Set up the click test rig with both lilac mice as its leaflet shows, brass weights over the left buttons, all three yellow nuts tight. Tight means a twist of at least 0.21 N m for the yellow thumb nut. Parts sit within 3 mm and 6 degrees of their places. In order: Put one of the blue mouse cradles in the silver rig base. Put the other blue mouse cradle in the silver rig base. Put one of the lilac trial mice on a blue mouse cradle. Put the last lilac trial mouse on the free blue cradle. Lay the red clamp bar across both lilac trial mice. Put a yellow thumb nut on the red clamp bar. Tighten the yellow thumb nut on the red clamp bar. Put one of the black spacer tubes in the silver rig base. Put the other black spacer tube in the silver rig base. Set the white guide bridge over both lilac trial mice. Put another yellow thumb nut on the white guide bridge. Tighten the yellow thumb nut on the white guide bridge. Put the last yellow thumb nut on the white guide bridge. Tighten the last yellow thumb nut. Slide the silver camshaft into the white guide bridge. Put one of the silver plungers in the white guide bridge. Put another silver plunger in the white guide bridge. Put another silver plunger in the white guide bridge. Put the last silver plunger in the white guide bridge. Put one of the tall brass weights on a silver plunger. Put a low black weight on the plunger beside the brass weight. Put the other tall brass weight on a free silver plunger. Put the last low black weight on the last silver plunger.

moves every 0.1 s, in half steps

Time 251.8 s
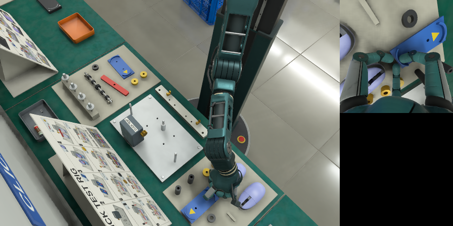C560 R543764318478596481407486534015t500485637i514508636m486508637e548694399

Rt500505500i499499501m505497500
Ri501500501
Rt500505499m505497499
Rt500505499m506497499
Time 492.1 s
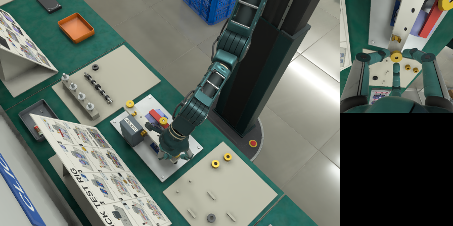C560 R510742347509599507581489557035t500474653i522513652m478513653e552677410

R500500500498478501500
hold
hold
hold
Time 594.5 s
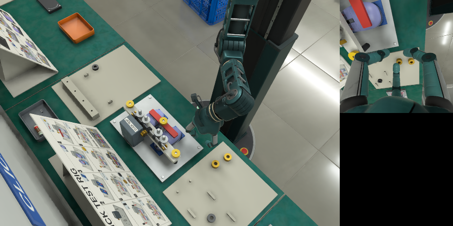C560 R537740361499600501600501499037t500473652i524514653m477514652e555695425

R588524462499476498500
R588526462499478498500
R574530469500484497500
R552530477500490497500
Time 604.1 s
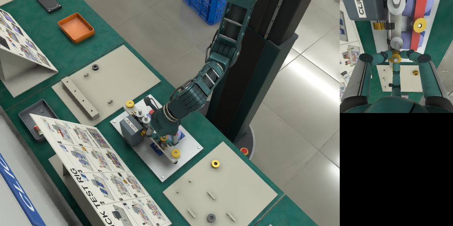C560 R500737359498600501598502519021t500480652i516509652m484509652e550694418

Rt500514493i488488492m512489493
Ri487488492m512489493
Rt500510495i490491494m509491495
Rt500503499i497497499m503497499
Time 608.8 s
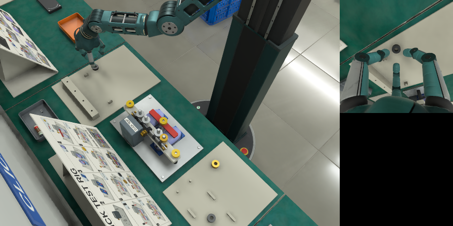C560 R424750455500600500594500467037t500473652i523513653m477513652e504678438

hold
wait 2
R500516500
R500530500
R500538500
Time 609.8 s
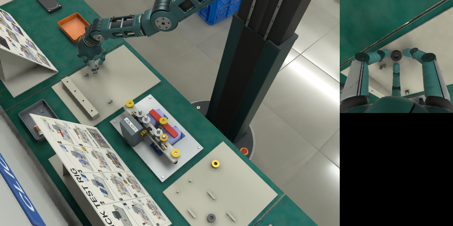C560 R424761455500600500594500467037t500473652i523513653m477513652e499673439

R500506500
hold
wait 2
Rt500502500i497498500m502499500
Rt500504500i495497500m504498500
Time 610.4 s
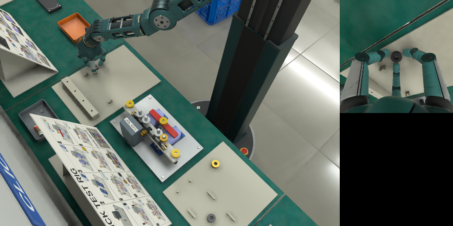C560 R424761455500600500594500467036t500473652i523513653m477513652e498672439

hold
Rt500504500i495497499m504498500
Rt500504500i495497500m504498500
Rt500504500m504498500
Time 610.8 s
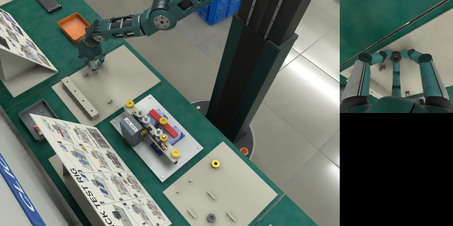C560 R424761455500600500594500467025t500479652i517510653m482511653e498672439

Rt500499500i499500500m501500500
Rt500504498i493496496m507496497
R500502500t500509496i487493493m513493493
Rt500513495i484491491m516491491
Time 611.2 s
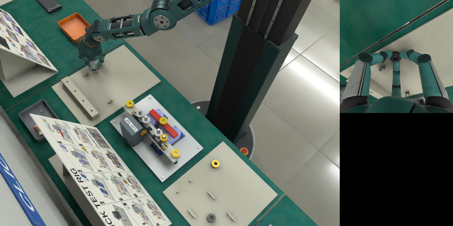C560 R424762455500600500594500467021t500480652i515509652m483510652e498672439

Rt500512495
R500496500t500508497i490494495m510494496
R500494500m509494495
R500488500
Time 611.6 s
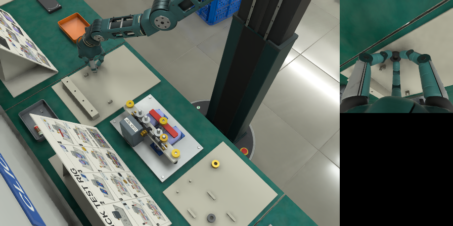C560 R424761455500600500594500467021t500479652i515509652m483510652e499673439

R500484500i491494495
R502478499
R502474499
R502478499
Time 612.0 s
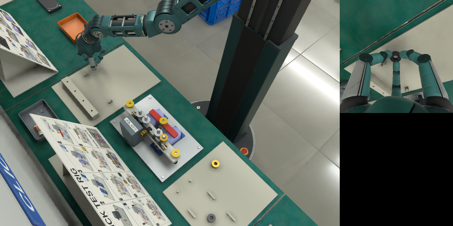C560 R424756455500600500594500467021t500479652i515509652m484510652e502676438

R500482500
R500490500
hold
hold
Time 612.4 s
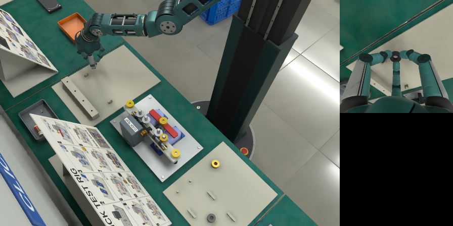C560 R424754455500600500594500467021t500479652i515509652m484510652e503677438

R505486493t500509496i491494495m509494496
R514470483500502500500
R528464466i491493495m509493496
R543466448500504500500i490493495m510493495
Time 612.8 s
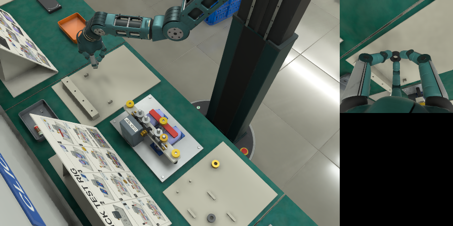C560 R429748450500600501594501466021t500480652i515509652m483510652e509681435

R553470432500504500500t500511495i489492493m511492493
R561472423500506500500t500512494i487491492m513491492
R564474420500506500500i486490492m513490492
R564476420502506499500i487491492m513491493
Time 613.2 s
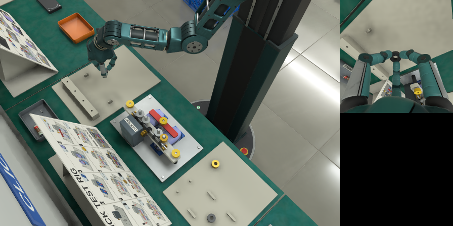C560 R442742433499600501592502462021t500480652i515509652m484509651e523689429

R562476419502508499500t500512494i487491492m513490493
R562476419500508500500i487490492m513490493
R561476420500508500500i487490492m513490493
R562476419500508500500i487490493m513490493
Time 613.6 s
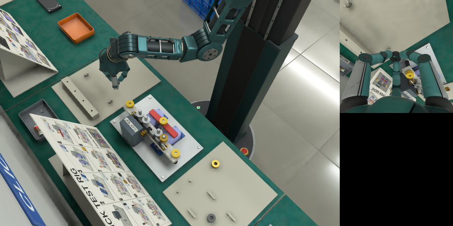C560 R455736416498600502590503456021t500480651i515509651m484509652e534692424

R562476419500508500500i487490493m513490493
R562476419502508499500i487490493m513490493
R562476419502508499500i487490492m513490493
R562476419500508500500i487490492m513490493
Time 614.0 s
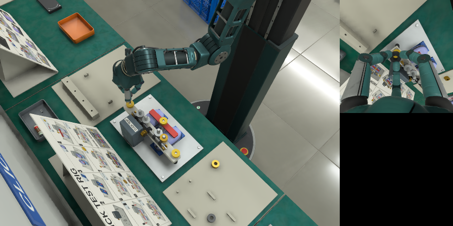C560 R469731398497600503587504451021t500480651i515509652m484509652e540693420

R562476419500508500500i487490492m513490493
R562476419500506500500i487490492m513490493
R562476419498506501500i487490492m513490493
R562478419497506503500i487490492m513490493
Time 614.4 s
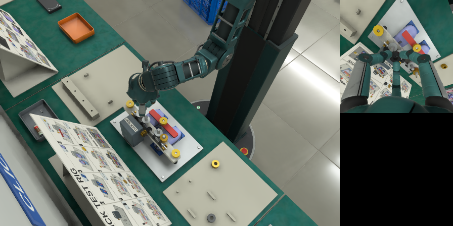C560 R483726381495600503584506447021t500480651i515509652m484509652e542693416

R562486419495506504500i487490492m513490493
R558496423496506501500i487490492m513490493
R543512443500504497500i487490492m512489493
R526524465503502495500i487490492m512489493
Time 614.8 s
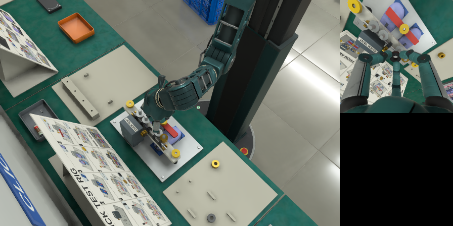C560 R494726367494600503582506444021t500480651i515509652m484509652e543692409

R511522483503500495500t500510496i490491494m510491494
R502514493503500495500t500509496i492492495m507492495
Ri492492495m507492495
R500502500i492492495m508492495
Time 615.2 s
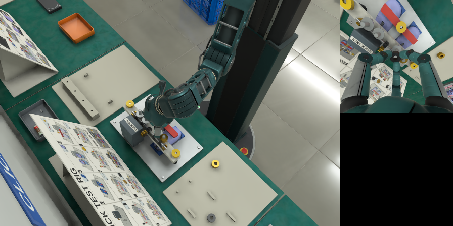C560 R495729365497600505582505443021t500480652i515509652m483510652e543691407

Ri492492495m508492496
Ri492492495m508492496
Ri492492495m507492496
Ri492492495m508492496
Ri492492495m508492496
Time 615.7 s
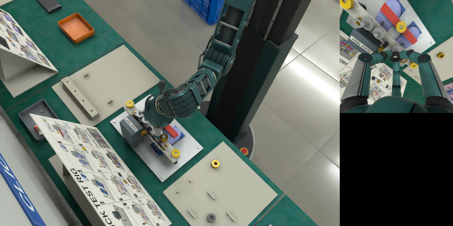C560 R495729365497600504582505443021t500480652i515509652m483510652e543691407

Ri492492495m508492496
Ri492492495m508492495
Ri492492495m508492495
R500502500i493492495m508492495
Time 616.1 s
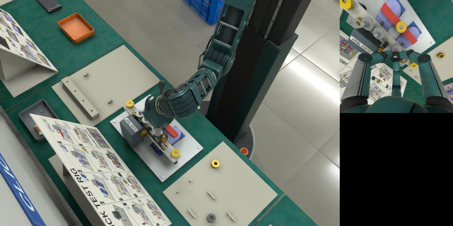C560 R495729365497600504582505443021t500480652i515509652m483510652e543691407

R501508502i493492495m507492496
R505512503497500500500i492492495m507492496
R504512502i492492496m507492496
R501508502i493492496m507492496
